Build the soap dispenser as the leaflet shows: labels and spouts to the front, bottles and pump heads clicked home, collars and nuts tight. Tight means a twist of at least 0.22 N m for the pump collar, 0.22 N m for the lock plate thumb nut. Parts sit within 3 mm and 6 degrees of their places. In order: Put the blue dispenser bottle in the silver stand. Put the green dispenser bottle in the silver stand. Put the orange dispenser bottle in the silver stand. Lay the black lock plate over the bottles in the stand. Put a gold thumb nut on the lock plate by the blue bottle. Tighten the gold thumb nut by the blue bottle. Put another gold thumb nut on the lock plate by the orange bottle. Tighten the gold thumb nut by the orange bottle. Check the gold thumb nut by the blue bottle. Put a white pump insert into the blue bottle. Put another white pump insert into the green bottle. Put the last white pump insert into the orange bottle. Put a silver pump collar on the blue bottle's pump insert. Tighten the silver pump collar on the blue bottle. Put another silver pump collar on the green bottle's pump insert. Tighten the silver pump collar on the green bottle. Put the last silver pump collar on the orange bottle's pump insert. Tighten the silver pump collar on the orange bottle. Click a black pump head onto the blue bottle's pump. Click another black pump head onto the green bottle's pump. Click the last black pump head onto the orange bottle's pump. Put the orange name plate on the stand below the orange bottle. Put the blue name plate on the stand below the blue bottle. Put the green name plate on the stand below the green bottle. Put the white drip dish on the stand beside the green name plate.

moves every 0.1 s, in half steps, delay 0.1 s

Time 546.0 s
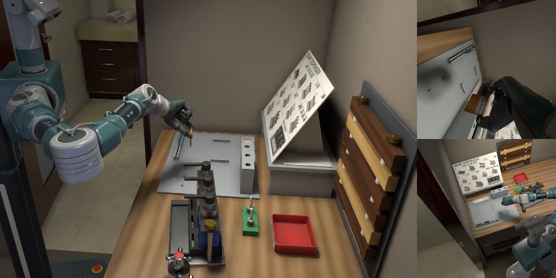C528 R490639524570571499502500600030t515515624i515576625m506544566r490541560l479540554e425605423

R489446393500494500500
R479450393
R469458396498496501500
R464468400498494501500t499506499r499501499
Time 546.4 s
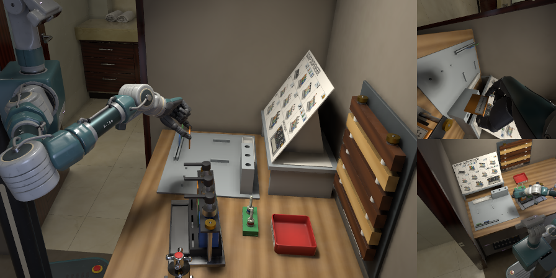C528 R487628500570571502498499600030t515515624i515576625m506544566r490541560l479540554e404609413

R463492414
R467518431498496501500e425530488
R477550457e440526493
R488576479e454522496
